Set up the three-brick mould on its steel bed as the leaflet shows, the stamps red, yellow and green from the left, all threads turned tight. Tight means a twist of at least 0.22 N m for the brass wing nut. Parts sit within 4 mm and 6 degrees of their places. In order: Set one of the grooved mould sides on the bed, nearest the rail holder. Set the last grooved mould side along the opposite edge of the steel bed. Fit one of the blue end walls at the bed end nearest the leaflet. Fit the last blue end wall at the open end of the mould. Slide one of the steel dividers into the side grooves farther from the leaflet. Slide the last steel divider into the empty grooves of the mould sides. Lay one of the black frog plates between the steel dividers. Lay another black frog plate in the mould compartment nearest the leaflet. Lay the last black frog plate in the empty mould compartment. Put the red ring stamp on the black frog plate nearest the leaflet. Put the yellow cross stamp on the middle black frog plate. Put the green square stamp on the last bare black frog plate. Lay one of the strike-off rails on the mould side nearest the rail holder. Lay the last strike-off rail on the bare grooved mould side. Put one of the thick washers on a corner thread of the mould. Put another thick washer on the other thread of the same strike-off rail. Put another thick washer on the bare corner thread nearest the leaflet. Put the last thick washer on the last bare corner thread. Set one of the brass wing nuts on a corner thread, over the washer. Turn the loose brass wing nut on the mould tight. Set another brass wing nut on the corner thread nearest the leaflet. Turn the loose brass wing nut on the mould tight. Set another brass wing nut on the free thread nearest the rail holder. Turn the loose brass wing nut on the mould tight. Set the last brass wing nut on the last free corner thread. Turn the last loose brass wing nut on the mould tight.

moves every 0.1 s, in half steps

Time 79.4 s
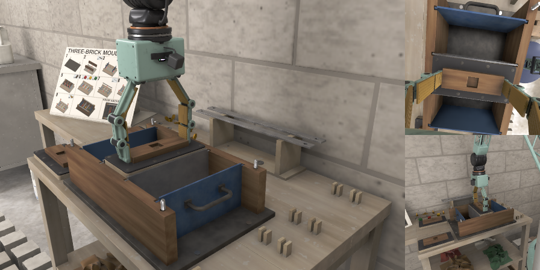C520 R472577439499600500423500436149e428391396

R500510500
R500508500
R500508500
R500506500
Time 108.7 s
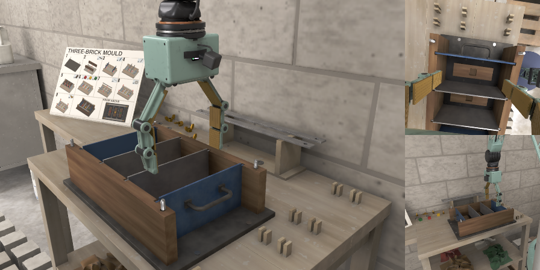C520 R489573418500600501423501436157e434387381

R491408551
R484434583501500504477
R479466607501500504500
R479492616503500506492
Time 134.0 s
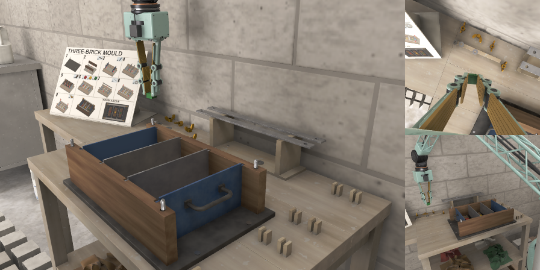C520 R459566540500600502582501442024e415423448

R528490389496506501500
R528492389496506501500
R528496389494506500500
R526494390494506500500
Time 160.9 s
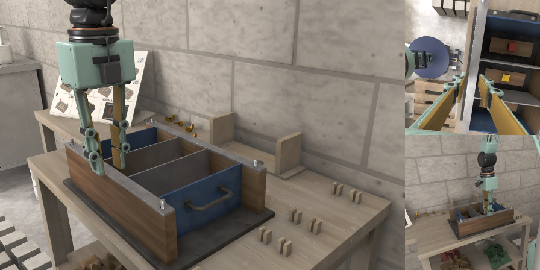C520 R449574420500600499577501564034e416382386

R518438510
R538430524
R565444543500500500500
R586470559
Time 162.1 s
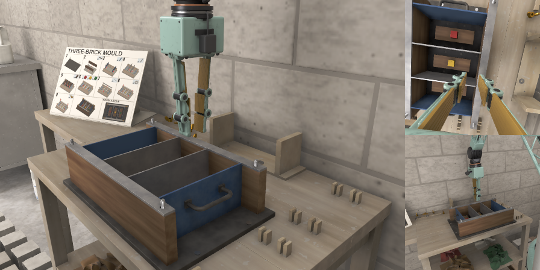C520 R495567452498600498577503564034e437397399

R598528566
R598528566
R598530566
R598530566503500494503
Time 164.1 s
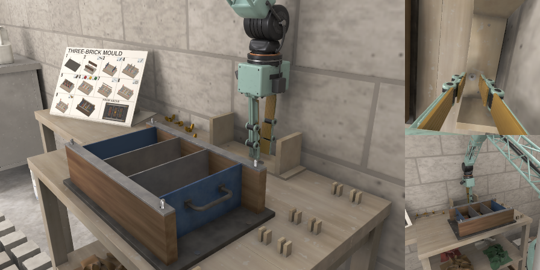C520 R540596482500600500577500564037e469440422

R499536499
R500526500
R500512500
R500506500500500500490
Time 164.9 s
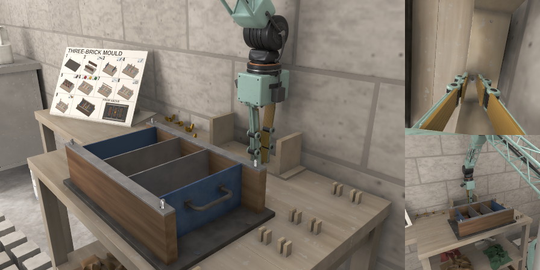C520 R540602482500600500577500564022e470443423

hold
hold
hold
R500492500500500500490
R500474500
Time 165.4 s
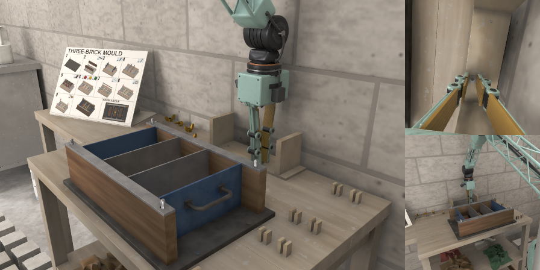C520 R540602482500600500577500564021e470442423

R500440500
R496414499
R479398496
R456402493
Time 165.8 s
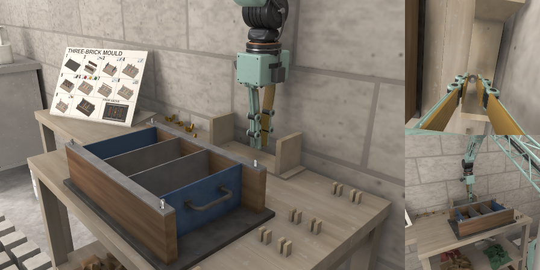C520 R538587481501600501577499564021e465433419

R429418488
R407438482
R394460478
R388474478
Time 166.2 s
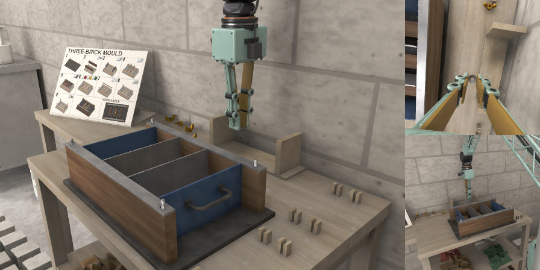C520 R521573478502600501577498564021e451416414

R386484478
R383488478
R383490478
R383492478
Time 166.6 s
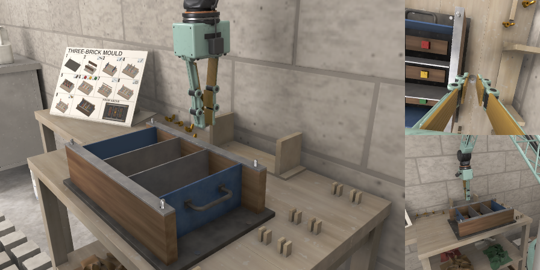C520 R498570473502600501577498564021e437404411

R383492478
R383492478
R384492476
R384492476
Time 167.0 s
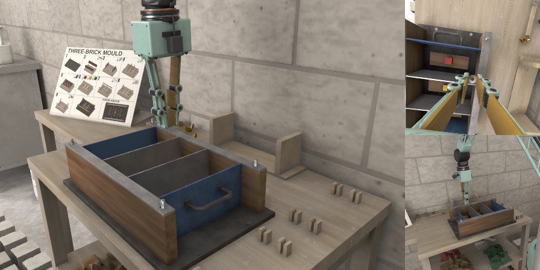C520 R474568469502600501577498564021e423395408

R383492478
R383492478
R384492479
R383492478
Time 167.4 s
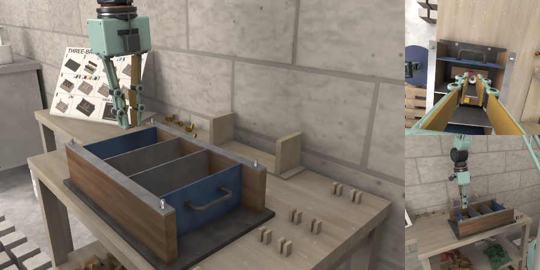C520 R450566464502600501577498564021e410387404

R383494478
R384498476
R391506478
R404514482
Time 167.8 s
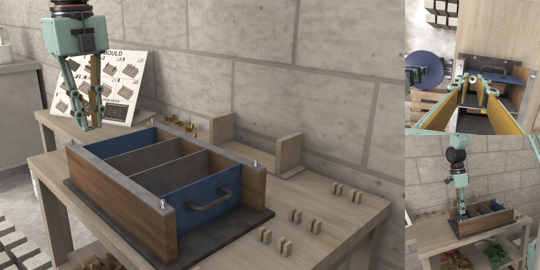C520 R430566460502600501577498564021e397382401

R435522488
R466524494
R490518499
hold
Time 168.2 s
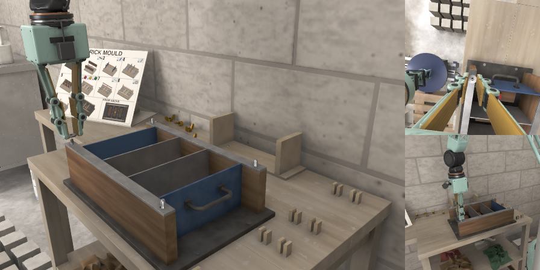C520 R418570457501600500577500564021e394383404

hold
hold
hold
R499502499
R499504499
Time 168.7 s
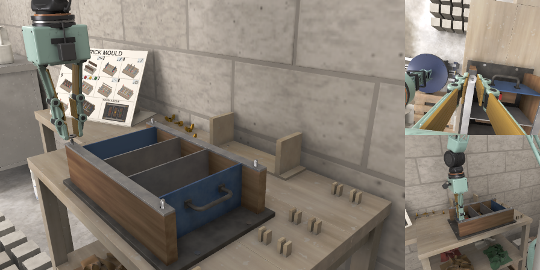C520 R418570457500600500577500564021e394383404

R499508499
R500508500
R500510500
R500508500
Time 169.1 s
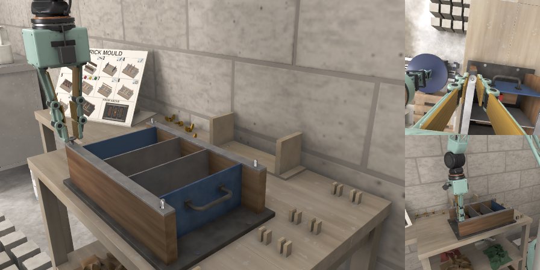C520 R418572457500600500577500564021e395384405

R500510500
R500508500
R500510500
R500508500
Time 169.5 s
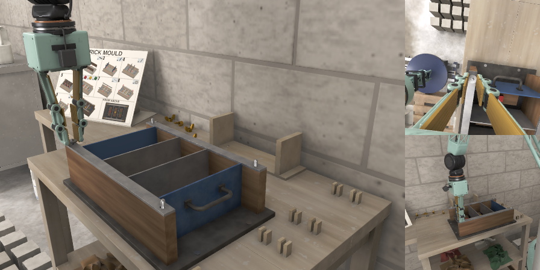C520 R418573457500600500577500564021e396385407

hold
hold
R500500500
hold
R500500500500500500510
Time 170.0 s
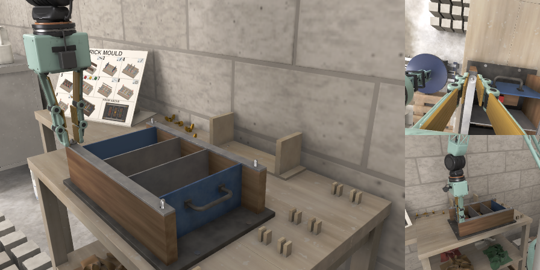C520 R418574457500600500577500564021e396385407

R500500500
hold
hold
R500498500
R500488500
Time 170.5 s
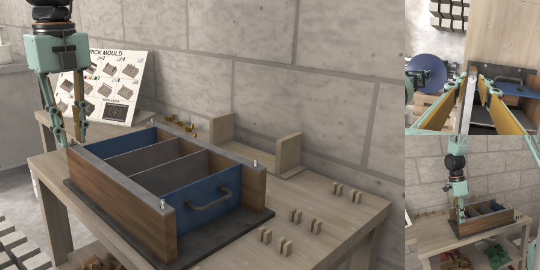C520 R418574457500600500577500564032e396385407

R501474504
R511464528
R522464557
R532482587
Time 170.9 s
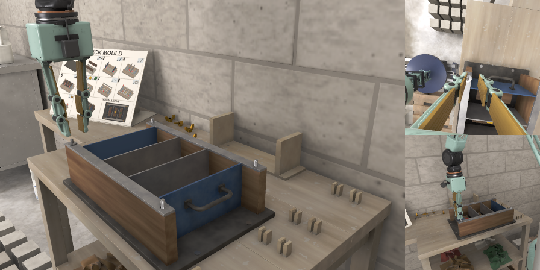C520 R420568463500600500577500564032e395383405

R537502601
R540518609
R540522609
R539524608
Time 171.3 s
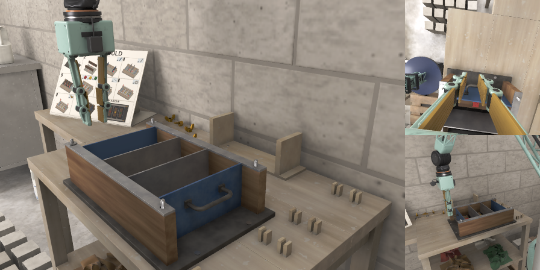C520 R428569484499600498577502564032e399392418

R539526608504500499503
R540528609504500499503
R539528608504500499503
R539528608
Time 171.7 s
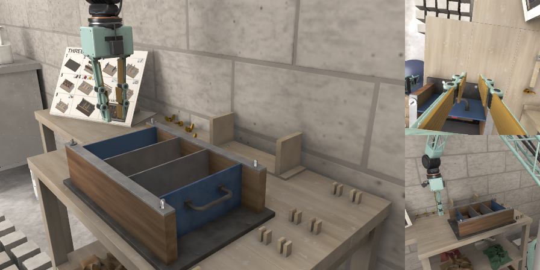C520 R434574503499600498577502564034e405404433

R540528606
R542528608
R540528609
R540528609
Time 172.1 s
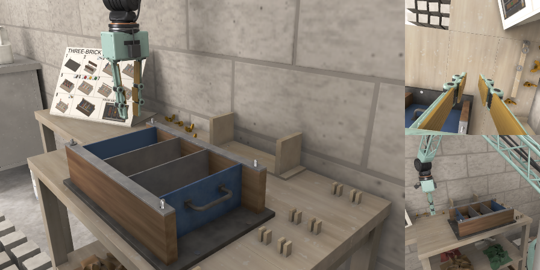C520 R443580527499600498577503564035e410419446

R539528608
R542528608
R542530608
R542530608
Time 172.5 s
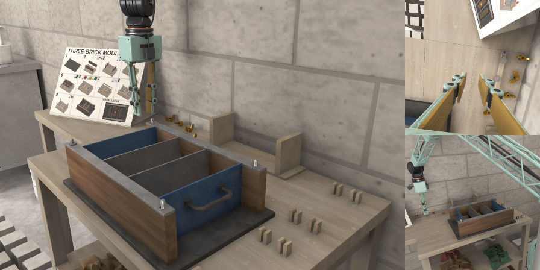C520 R451585549499600497577503564035e415437459

R539532605
R536532596
R532534584
R522530560
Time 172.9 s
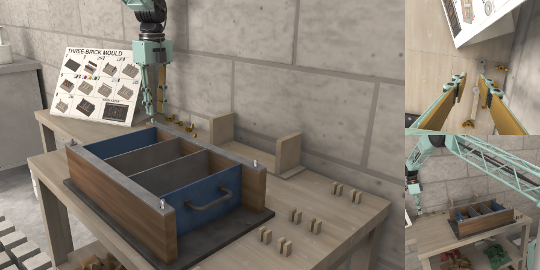C520 R458590567499600497577503564035e419459470

R512524535
R506514517
hold
hold
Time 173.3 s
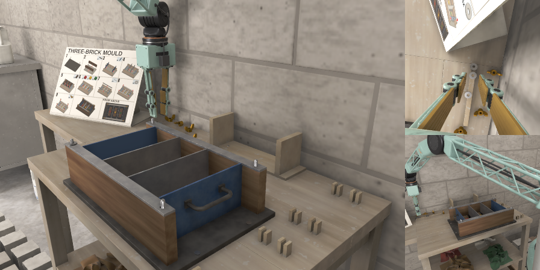C520 R460594573499600499577501564035e419465473

hold
R500510500
R500520500
R499532501
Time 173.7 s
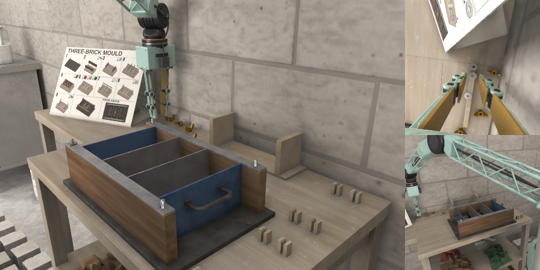C520 R460595573500600500577500564035e419465473

R499538501
R500534503
R501524501
R500510500
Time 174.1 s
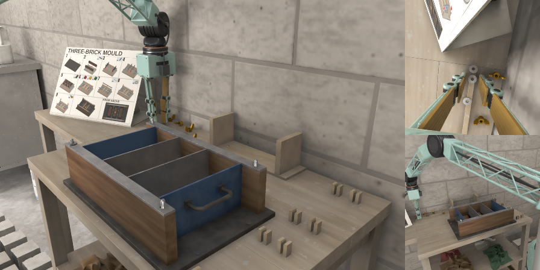C520 R460602574500600500577501564035e420469474

hold
hold
hold
R500500500500500500480
hold
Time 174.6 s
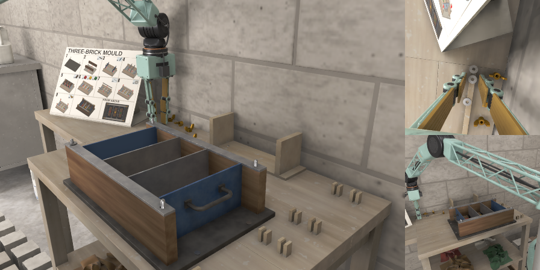C520 R460603574500600500577500564035e420468474

hold
hold
hold
hold
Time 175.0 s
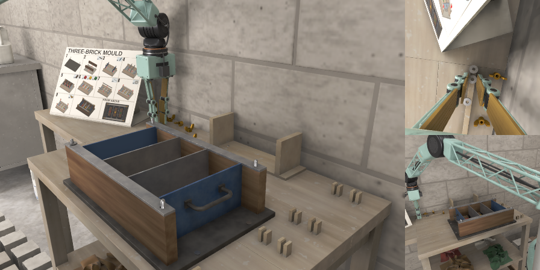C520 R460603574500600500577500564023e420468474

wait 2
R500486500
R500468500
R500438500
R501414499
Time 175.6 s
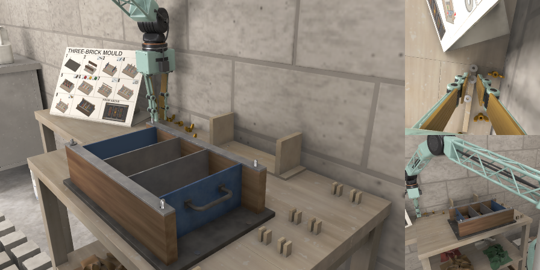C520 R460597574500600500577500564023e419465473

R501396490
R503392477
R505406448
R508426419
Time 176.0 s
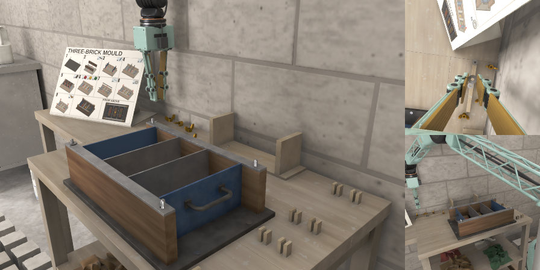C520 R460576569500600501577499564023e418449466

R511450397
R511468388
R511484386
R511492383
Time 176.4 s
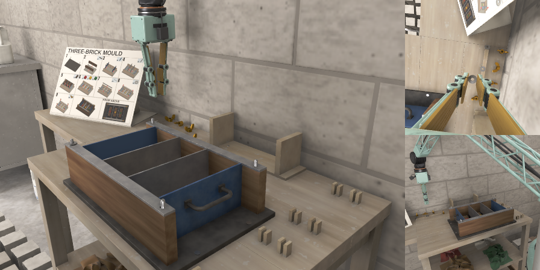C520 R463568547500600502577498564023e418428451

R512498381
R512498381
R512498381
R512498381
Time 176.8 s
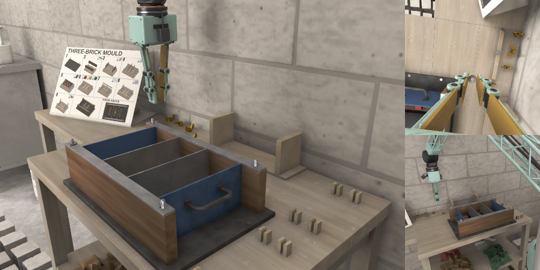C520 R465568526500600502577499564023e419414437

R512498381
R511498383
R511498383
R512498381
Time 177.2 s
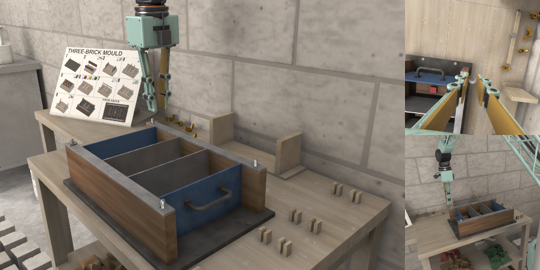C520 R468567499500600502577499564023e421403423

R512498381
R514498383
R512498381
R511496383
